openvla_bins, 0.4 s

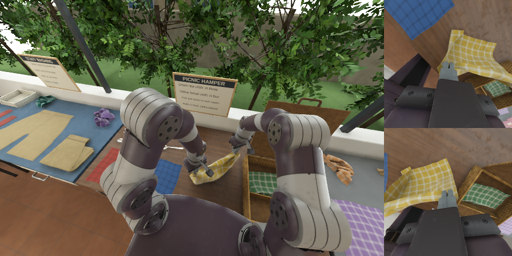R 245 126 726, -1 65 76, 93 -28 25, 3. L 15 214 651, 0 65 76, 86 -38 33, 2. Base. Head 15 48. Camera 882, 0 -67 -75

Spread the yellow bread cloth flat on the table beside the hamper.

97 89 102 163 126 146 16 98 89 104 159 98 128 0 128 128 128 128 128
